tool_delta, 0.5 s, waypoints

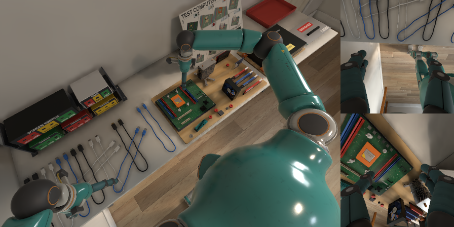R 37 680 525, 1 100 4, 10 -4 99, 101, tips 0 -60 146, 12 58 147, -12 58 147. L -274 578 -12, 0 100 0, 81 0 58, 126, tips 0 75 145, 12 -74 147, -12 -74 147. Base. Camera 795, -5 90 43, 100 5 0

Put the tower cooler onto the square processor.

R456535476502503398503t500498500i500502500m500502500 B500500500
